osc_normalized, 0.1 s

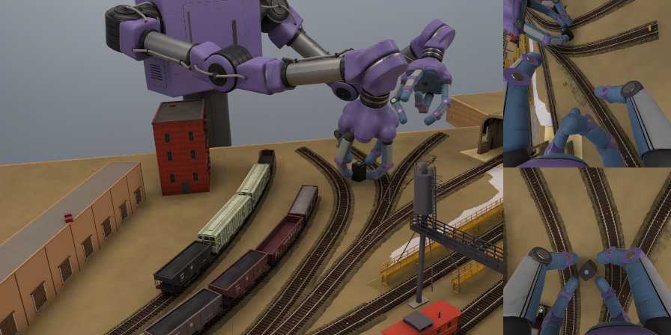R 672 21 39, -33 13 -93, 94 5 -33, 51, tips 0 -35 179, 36 0 179, 0 36 179, -36 0 179. L 622 294 87, 28 -65 -71, -94 -32 -7, 45, tips 0 33 179, 110 0 179, 0 -32 179, 26 0 114. Camera 1433 -802 464, -77 52 -35, 58 81 -6

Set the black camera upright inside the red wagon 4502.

[0.000, 0.000, 0.000, 0.000, 0.000, 0.000, 0.57, 0.000, 0.012, 0.000, -0.009, 0.000, 0.000, 0.000, -0.011, 0.000, 0.009, 0.000, 0.000, 0.000, 0.000, 0.000, 0.000, 0.000, 0.000, 0.54, 0.000, 0.000, 0.000, 0.000, 0.000, 0.000, 0.000, 0.000, 0.000, 0.000, 0.000, 0.000]
